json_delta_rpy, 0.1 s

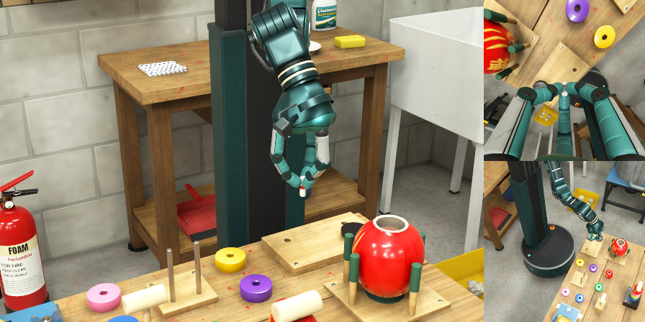R 518 -173 147, 0 0 -100, -96 -27 0, 5, tips 0 -10 152, 9 5 152, -10 6 152. Base. Camera 1359 -576 604, -86 30 -42, 34 94 -2

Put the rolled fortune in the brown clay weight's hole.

{"arm": {"position": {"x": 17.9, "y": 8.6, "z": 7.0}, "rotation": {"roll": -0.1, "pitch": -0.2, "yaw": -0.5}, "grip": 0.00}}
